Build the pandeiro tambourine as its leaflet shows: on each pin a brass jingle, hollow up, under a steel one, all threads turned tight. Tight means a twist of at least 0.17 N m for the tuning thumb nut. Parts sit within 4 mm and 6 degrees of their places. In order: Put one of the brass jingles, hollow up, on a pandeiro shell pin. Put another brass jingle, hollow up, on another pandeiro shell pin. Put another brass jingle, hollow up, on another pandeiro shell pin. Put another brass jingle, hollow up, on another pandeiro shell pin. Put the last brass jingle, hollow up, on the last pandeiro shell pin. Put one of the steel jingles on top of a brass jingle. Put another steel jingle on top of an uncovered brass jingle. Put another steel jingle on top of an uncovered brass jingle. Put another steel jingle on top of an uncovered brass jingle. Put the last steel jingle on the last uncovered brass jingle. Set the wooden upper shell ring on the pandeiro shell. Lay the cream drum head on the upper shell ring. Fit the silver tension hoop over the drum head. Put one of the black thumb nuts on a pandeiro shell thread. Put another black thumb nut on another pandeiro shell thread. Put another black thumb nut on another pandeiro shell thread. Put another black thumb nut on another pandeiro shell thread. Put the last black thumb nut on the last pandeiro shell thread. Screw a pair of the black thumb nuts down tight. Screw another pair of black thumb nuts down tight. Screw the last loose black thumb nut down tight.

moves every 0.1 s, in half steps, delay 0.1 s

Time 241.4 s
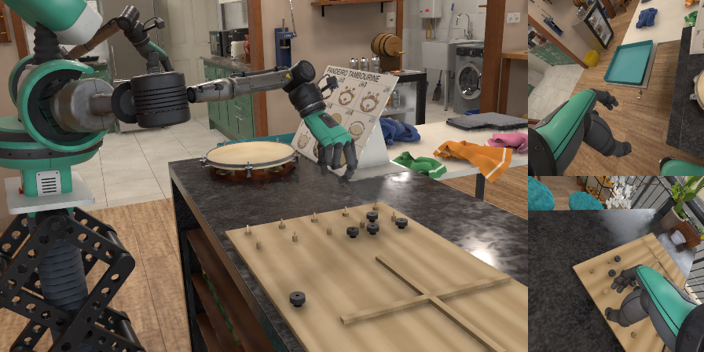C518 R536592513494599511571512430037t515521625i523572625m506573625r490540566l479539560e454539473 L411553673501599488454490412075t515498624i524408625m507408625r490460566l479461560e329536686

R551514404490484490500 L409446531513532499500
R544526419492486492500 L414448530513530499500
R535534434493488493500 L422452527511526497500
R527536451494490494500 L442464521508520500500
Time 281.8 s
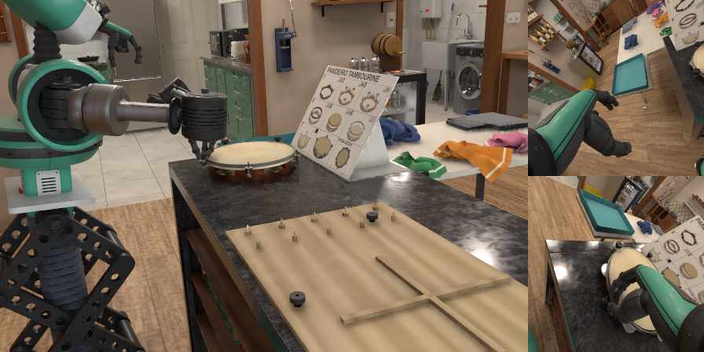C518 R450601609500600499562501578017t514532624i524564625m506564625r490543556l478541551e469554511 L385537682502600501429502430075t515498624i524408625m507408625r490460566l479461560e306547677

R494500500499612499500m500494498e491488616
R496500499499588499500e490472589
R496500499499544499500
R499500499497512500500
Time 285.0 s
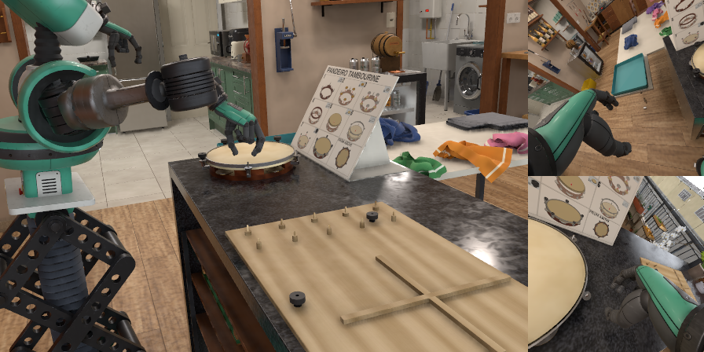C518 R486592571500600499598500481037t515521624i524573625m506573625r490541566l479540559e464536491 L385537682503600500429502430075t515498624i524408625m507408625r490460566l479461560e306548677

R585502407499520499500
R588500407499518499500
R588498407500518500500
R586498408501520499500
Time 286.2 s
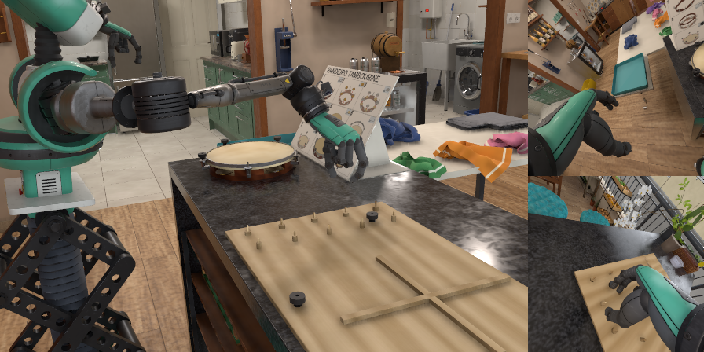C518 R542593512499600500581501442037t515521624i524573625m506573625r490541566l479540559e455541473 L385537682502600501429502430075t515498624i524408625m507408625r490460566l479461560e306548677

R542534458500512497500
R533534470499510499500
R520524483499506499500
R508512494
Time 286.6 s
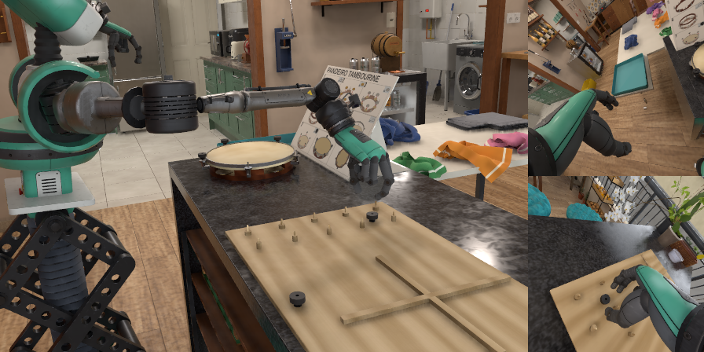C518 R552599502499600500576501434037t515521624i524573625m506573625r490541566l479540559e458543478 L385537682503600501429502430075t515498624i524408625m507408625r490460566l479461560e306548677

hold
R499498501
hold
hold
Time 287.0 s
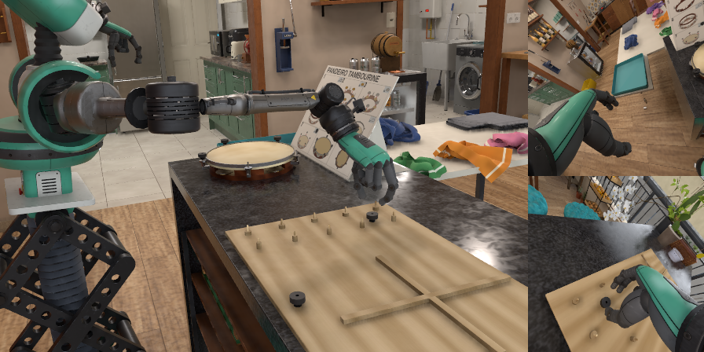C518 R553601501500600500575500434037t515521624i524573625m506573625r490541566l479540559e458544478 L385537682503600501429502430075t515498624i524408625m507408625r490460566l479461560e306548677

hold
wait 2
R497520497
R496540496
R497546494
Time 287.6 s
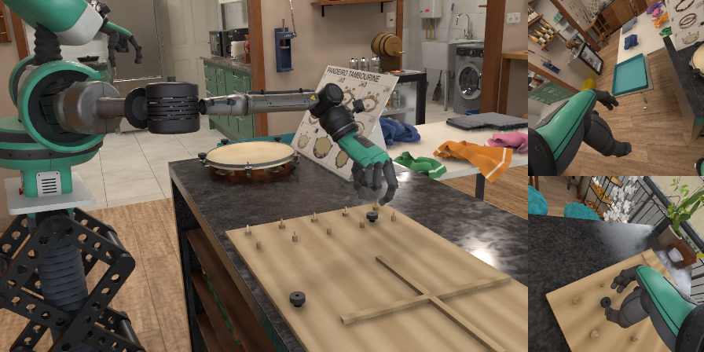C518 R553602501500600500575500434037t515521624i524573625m506573625r490541566l479540559e458544478 L385537682503600501429502430075t515498624i524408625m507408625r490460566l479461560e306548677

R500536497
R499520499
hold
R500500500
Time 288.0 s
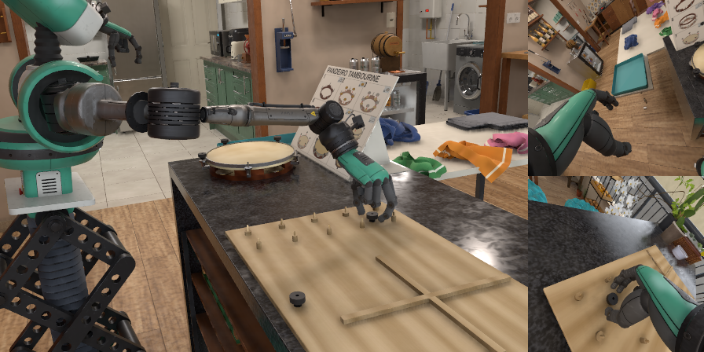C518 R553610500500600500575500434037t515521624i524573625m506573625r490541566l479540559e458547478 L385537682502600501429502430075t515498624i524408625m507408625r490460566l479461560e306548677

R500500500
Rt500502501i500498501m500497500
R500500500t500507501i500492501m500491500
Rt500511500i500488500m500488500
R500500500t500504499i499497499m500498499
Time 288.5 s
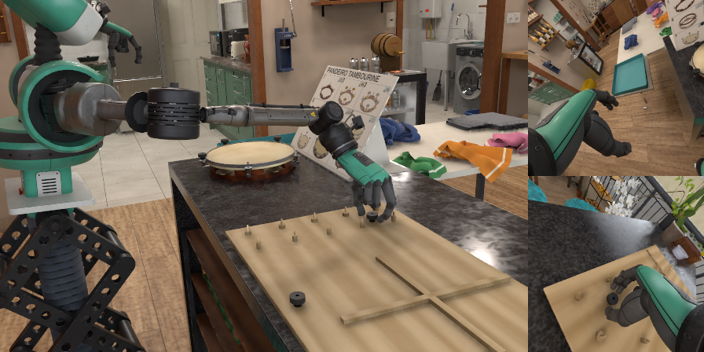C518 R553610500500600500575500434032t515523625i524570626m506570626r490541566l479540559e458547478 L385537682503600501429502430075t515498624i524408625m507408625r490460566l479461560e306548677

Rt500508498i499495498m500496498r500500498l500500499
Rt501511497i499495498m500495498r500500497l500500497
Rt501511498i499493499l501500497
Rr500500497
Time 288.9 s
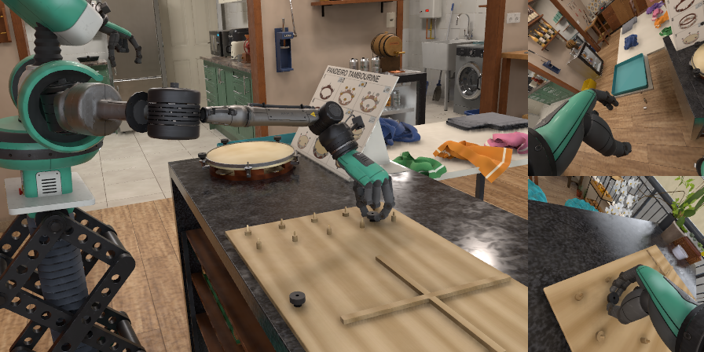C518 R553610500500600500575500434018t515530624i524564625m507563625r490541565l478540558e459547478 L385537682503600501429502430075t515498624i524408625m507408625r490460566l479461560e306548677

Rr500500497l501501498
Rt501510497l500500498
Rr500500497l500500498
Rl500500498
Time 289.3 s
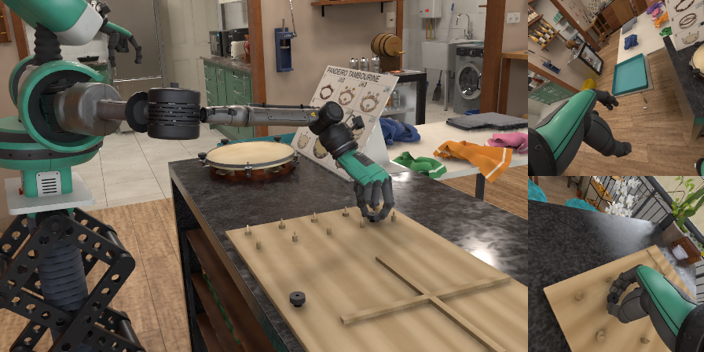C518 R553610500500600500575500434017t515531624i524563625m507563625r490541561l479540555e459547478 L385537682503600501429502430075t515498624i524408625m507408625r490460566l479461560e306548677

hold
R500496500r500501497l500501498
R499476501
R499454504500494500500e492482492
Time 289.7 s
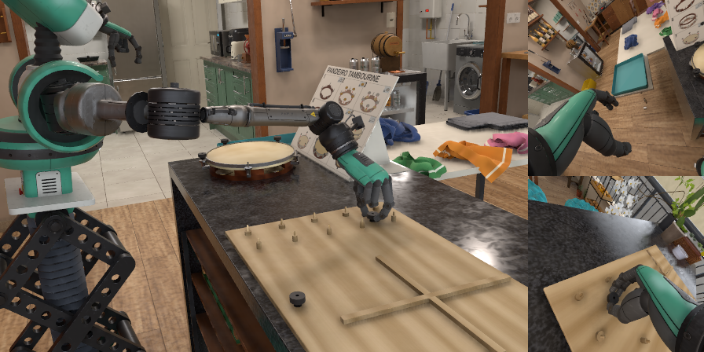C518 R553610500500600500575500434017t515531624i524563626m507563625r490541559l479540553e459547478 L385537682503600501429502430075t515498624i524408625m507408625r490460566l479461560e306548677

R494432514500480500500e484476482
R490422527500464500500r499501499l500501499
R486434545500456500500
R482452566500452500500
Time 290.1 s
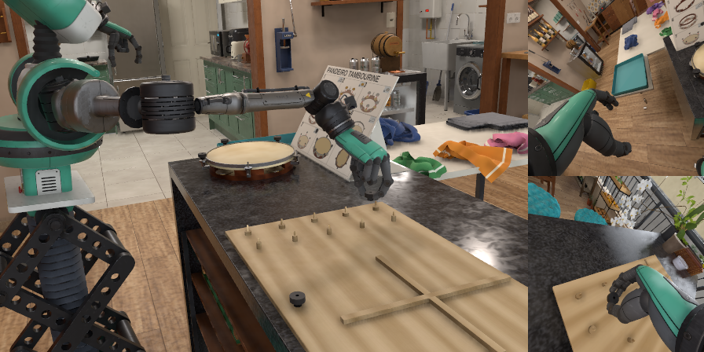C518 R552597503500600500584500445017t515531624i524563626m507563625r490542557l478541551e456543475 L385537682503600501429502430075t515498624i524408625m507408625r490460566l479461560e305547677

R476472592500446500500
R470488612500440500500
R466496624500436500500e506494508
R464498629500436500500e513492518
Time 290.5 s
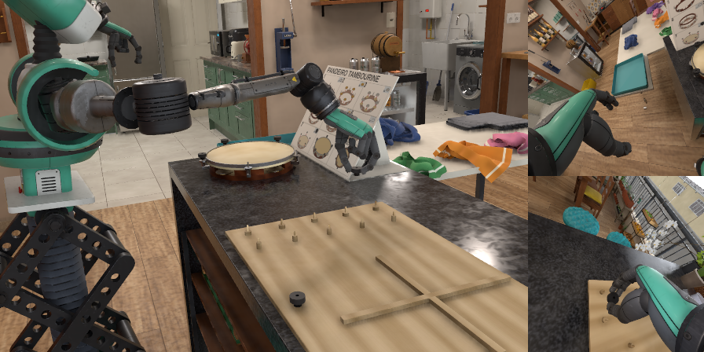C518 R546590522500600499598500483017t515531624i524563626m507563625r490542556l478542551e455542473 L385537682502600501429502430075t515498624i524408625m507408625r490460566l479461560e306547677

R464498629500438500500e516496524
R464500629501438501500e521500533
R466500630503436500500e524496541
R464500629503436500500e527496550
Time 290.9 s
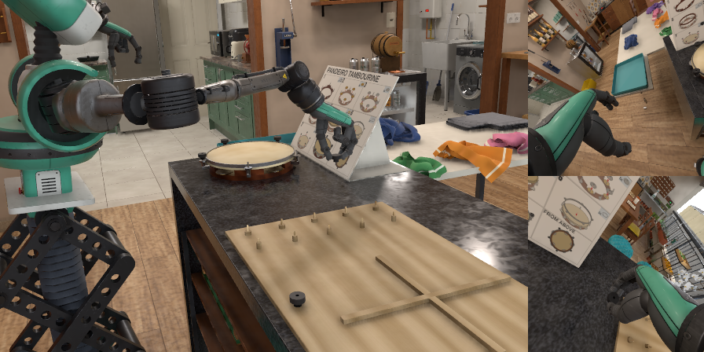C518 R539590550500600499596500529017t515531624i524563626m507563625r490542556l478542551e459541479 L385537682502600501429502430075t515498624i524408625m507408625r490460566l479461560e306548677

R463498630501438501500
R463502630500438500500
R464500629501436499500
R466502627503438500500
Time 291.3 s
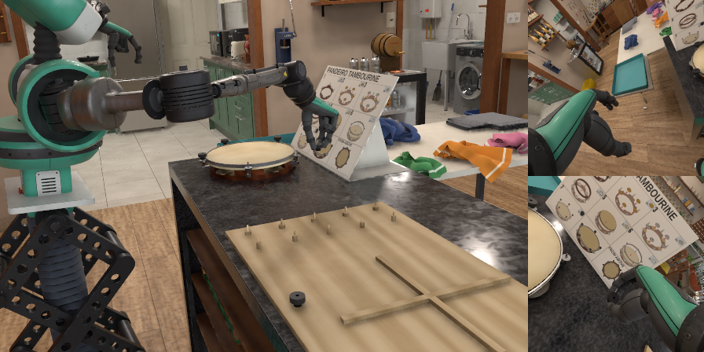C518 R531590577500600499572501570017t515531624i524563626m507563625r490542556l478542551e465541492 L385537682503600501429502430075t515498624i524408625m507408625r490460566l479461560e306548677

R467506620501442501500e520510593
R467510609501446501500e514512596
R476510583501458499500
R484512555501472499500
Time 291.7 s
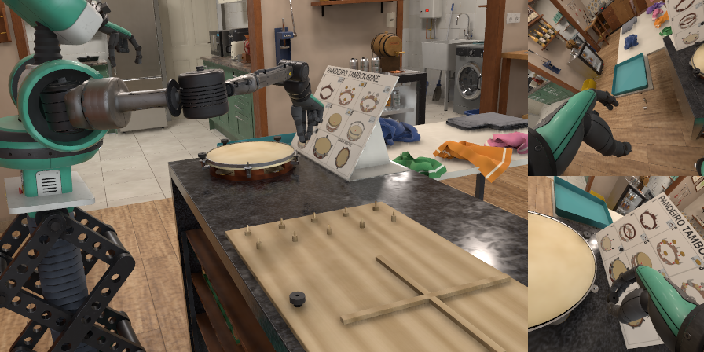C518 R524591603500600500535500594017t515531624i524563626m507563625r490542556l478542551e469543512 L385537683502600501429502430075t515498624i524408625m507408625r490460566l479461560e306548677

R491506525501486499500
hold
hold
R500500500
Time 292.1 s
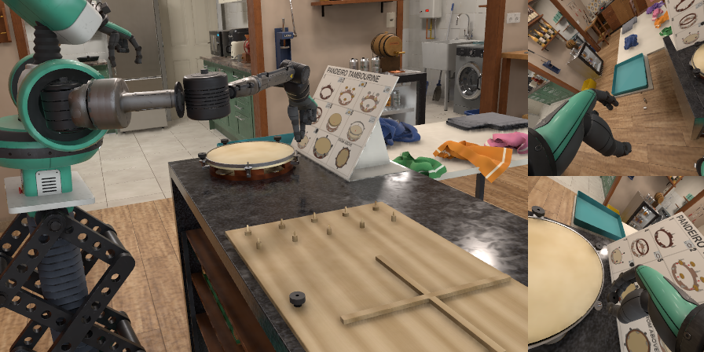C518 R521593611501600500522500598017t515531624i524563626m507563625r490542556l478542551e469545519 L385537683503600501429502430075t515498624i524408625m507408625r490460566l479461560e306548677

hold
R500500500
hold
hold
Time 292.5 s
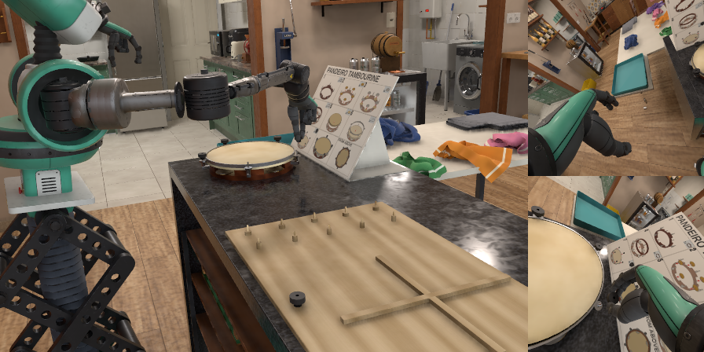C518 R521593611501600500522500598017t515531624i524563626m507563625r490542556l478542551e469545519 L385537683503600501429502430075t515498624i524408625m507408625r490460566l479461560e306548677

hold
R494510494
R490518490
R490520490
R493516493
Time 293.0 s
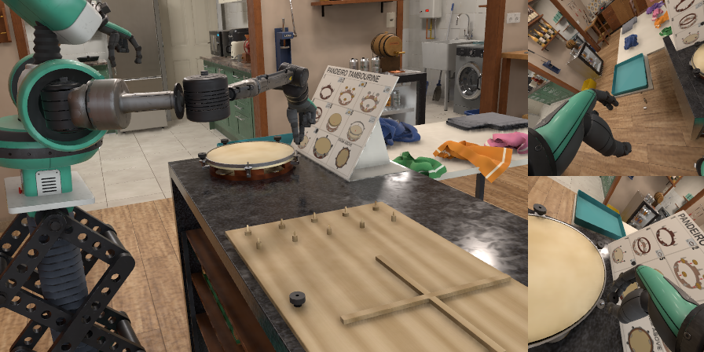C518 R520595610501600500522500598017t515531624i524563626m507563625r490542556l478542551e469546517 L385537683503600501429502430075t515498624i524408625m507408625r490460566l479461560e306548677

R496510499
hold
R500500500
hold
